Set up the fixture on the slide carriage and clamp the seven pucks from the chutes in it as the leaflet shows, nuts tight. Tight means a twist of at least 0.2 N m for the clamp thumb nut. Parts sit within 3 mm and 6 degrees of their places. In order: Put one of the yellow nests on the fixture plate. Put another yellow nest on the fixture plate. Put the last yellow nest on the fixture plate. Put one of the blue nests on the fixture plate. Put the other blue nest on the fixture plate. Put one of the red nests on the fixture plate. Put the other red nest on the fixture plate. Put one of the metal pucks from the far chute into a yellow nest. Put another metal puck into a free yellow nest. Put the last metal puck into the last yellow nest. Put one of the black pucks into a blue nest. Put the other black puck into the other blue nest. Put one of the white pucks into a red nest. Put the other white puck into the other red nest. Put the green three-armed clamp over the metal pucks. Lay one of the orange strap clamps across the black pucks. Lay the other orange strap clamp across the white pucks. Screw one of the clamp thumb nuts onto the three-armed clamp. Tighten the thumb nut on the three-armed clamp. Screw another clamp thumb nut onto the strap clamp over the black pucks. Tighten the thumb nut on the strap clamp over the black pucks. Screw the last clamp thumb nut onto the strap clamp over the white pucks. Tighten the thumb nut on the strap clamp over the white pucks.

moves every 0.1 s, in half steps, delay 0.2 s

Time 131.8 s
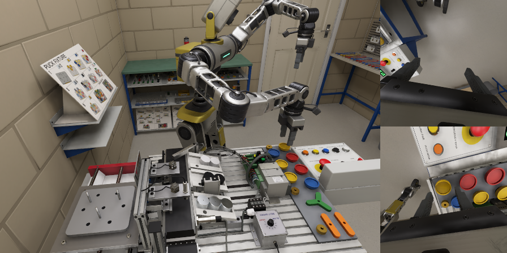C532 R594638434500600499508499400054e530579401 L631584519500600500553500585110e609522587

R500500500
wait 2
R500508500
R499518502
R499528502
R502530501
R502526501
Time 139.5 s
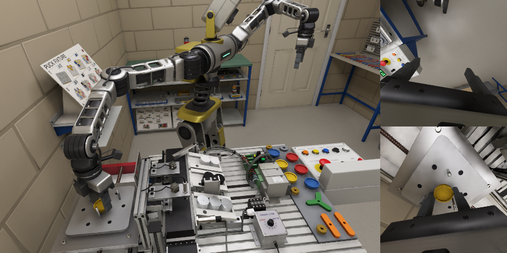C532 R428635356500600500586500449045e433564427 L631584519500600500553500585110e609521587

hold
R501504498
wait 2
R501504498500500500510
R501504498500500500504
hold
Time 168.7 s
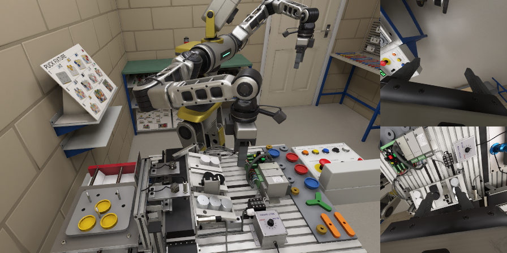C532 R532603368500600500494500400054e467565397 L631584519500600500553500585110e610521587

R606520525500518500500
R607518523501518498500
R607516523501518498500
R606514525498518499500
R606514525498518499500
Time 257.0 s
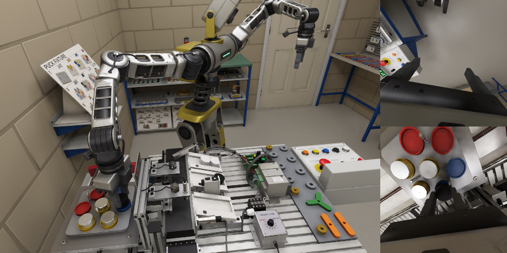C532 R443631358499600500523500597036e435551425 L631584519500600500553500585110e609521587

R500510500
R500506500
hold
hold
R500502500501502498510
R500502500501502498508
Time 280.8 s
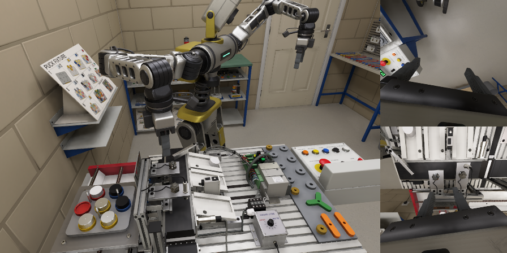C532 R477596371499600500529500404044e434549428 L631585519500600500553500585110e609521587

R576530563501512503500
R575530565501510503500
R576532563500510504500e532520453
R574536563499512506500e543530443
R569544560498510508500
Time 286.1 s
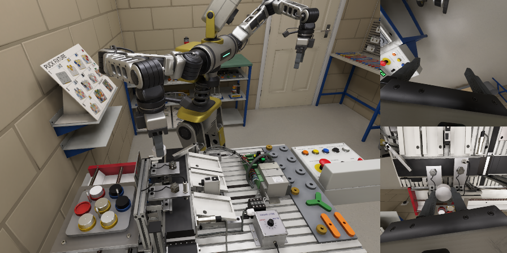C532 R470594368500600500530500405037e433548429 L631584519500600500553500585110e609521587

R392514479499488502500
R395522478499490502500
R400530478499490502500
R401538479499488502500
R404546478500488500500
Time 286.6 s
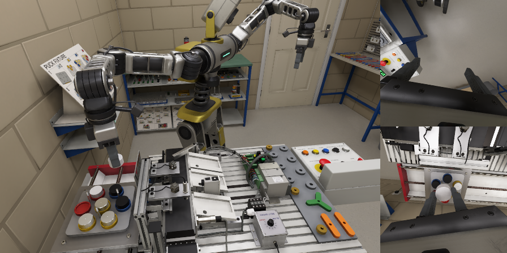C532 R441598362500600500539500408037e431549433 L631584519500600500553500585110e609521587

R408554478500490500500
R421568480499492502500
R437580483499492502500e513544469
R460586487
R478582491
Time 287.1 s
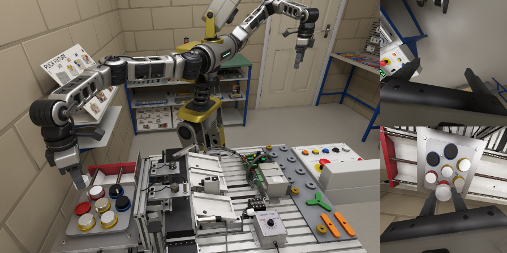C532 R417613357500600501547500412037e433555427 L631584519500600500553500585110e609521587

R491560496499498502500
R499536497
R502516501
R502504501
hold
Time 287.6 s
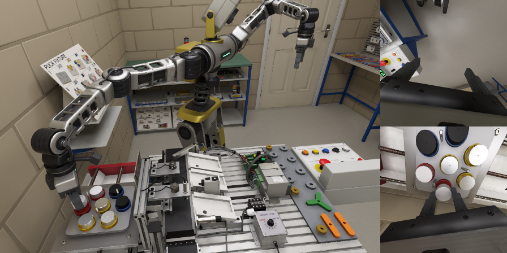C532 R412629355500600500549500413037e435563423 L631584519500600500553500585110e609521587

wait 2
R501506498
R501514498
R498516499
R498514499
R500514500
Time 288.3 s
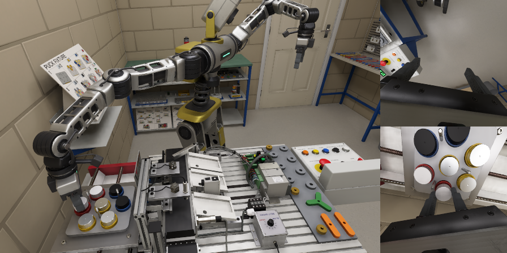C532 R412632355500600500549500413037e436564422 L631584519500600500553500585110e609521587

R502512501
R500506500
R500502500
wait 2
R500502500500500500510
R500502500500500500507
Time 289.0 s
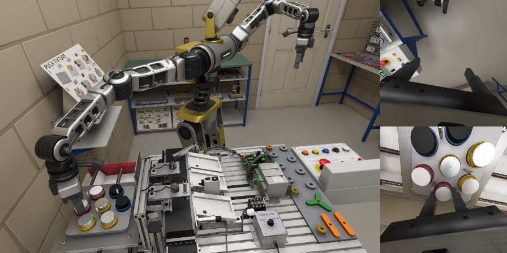C532 R412634355500600500549500413037e436565422 L631584519500600500553500585110e609521587

hold
hold
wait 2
R500488500
R500472500
R500448500
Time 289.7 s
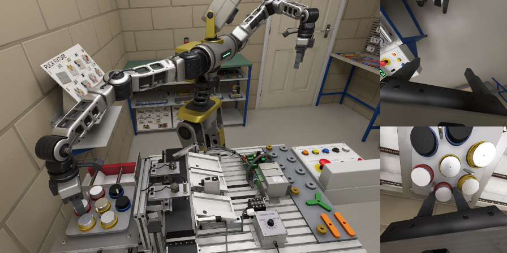C532 R412634355500600500549500413044e436565422 L631584519500600500553500585110e609521587

R502426501
R514412502
R532406502500502500481e491468518
R557416501500506500500e492470516
R579432503501508498500e494474517
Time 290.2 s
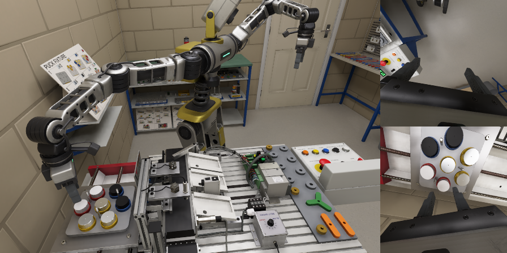C532 R414618355500600500549500413044e435558424 L631584519500600500553500585110e609521587

R593446505501506498500e496476513
R599456506500506500500
R602464505500508500500
R604468506501508498500
R607476505501508498500
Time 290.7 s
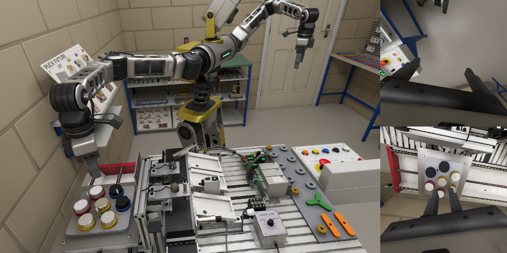C532 R435600356499600500544500410025e433551428 L631584519500600500553500585110e609521587

R607482505501508498500e515500478
R608488506501508498500e518506471
R608494506501506498500e521512466
R607500503500506500500
R607502503500508500500
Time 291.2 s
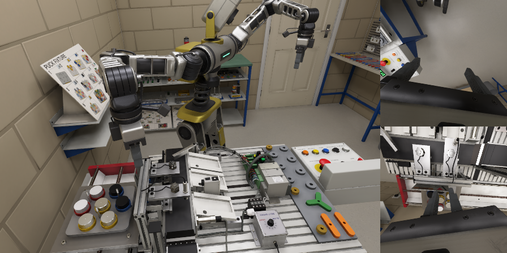C532 R464594358500600500537500407025e437550423 L631585519500600500553500585110e609521587

R608506506501508498500
R608510506501508498500
R607514505500508500500
R607516505500506500500
R607520505498506499500
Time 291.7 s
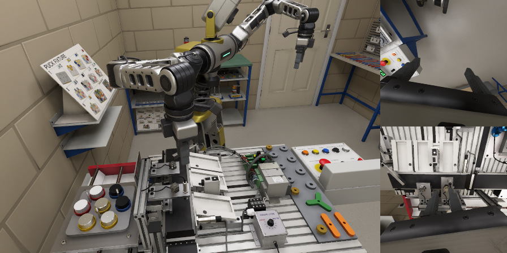C532 R493595359500600500531500405025e446554411 L631584519500600500553500585110e610521587

R605524504500508500500
R605524504500508500500
R605524504499508497500
R607524505498506499500
R607522505500506500500
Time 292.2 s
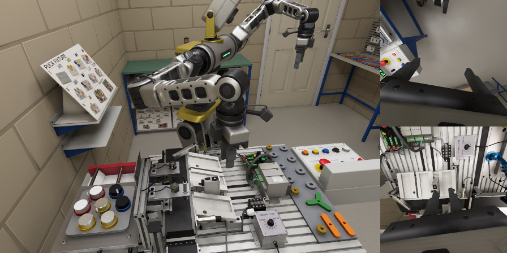C532 R520600360499600500525500403025e465566398 L631584519500600500553500585110e609521587

R607522505500508500500
R605522504500508500500
R606520507500506500500e591504495
R606518507498506499500e591494500
R605518504498508499500e594494508
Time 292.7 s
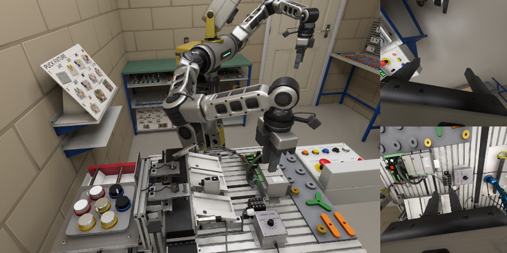C532 R549606361500600500518501402025e491575392 L631584519500600500553500585110e609521587

R605522504498508499500
R598536503498506499500
R589554503499506497500
R566576501
R540594499498502499500
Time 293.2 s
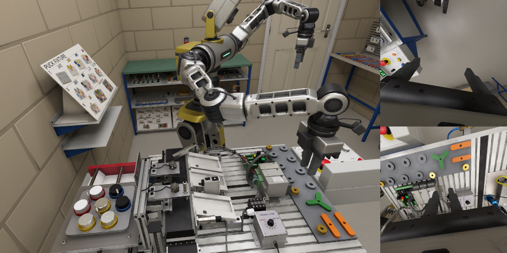C532 R580613363499600500510500401025e518574395 L631584519500600500553500585110e609521587

R519596498
R505586498
R498562499
R498538499
R500516500
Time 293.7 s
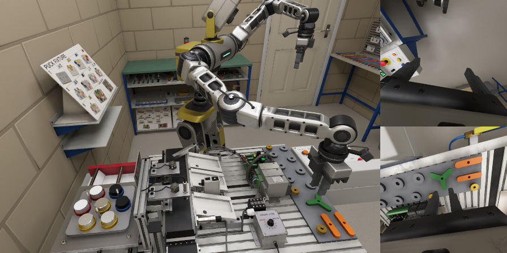C532 R591636364500600500508500400025e530581402 L631584519500600500553500585110e609521587

R500506500
hold
hold
hold
R500508500
R500518500500502500500
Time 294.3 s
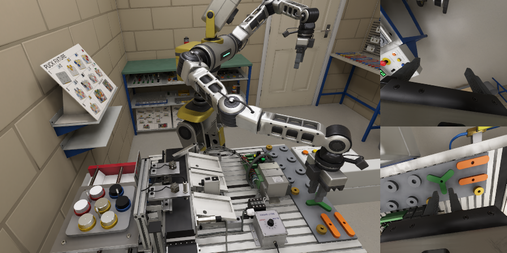C532 R591641364500600500508500400025e530583402 L631584519500600500553500585110e609521587

R500528500
R500532500
R500528500
R500520500
R500510500
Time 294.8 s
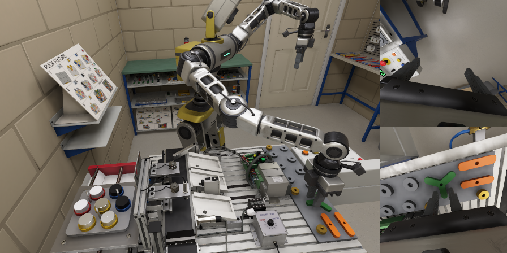C532 R591647364500600500507500400025e531585403 L631584519500600500553500585110e609521587

hold
hold
R500500500500502500484
hold
hold
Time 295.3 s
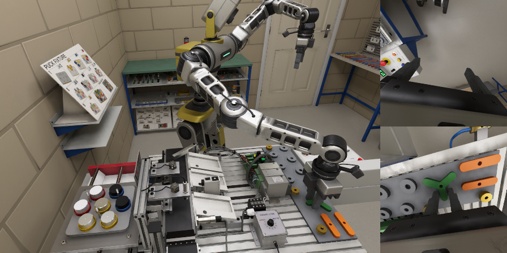C532 R591649364500600500507500400025e531586404 L631584519500600500553500585110e609521587

hold
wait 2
R500488500
R500472500
R500444500
R500422500
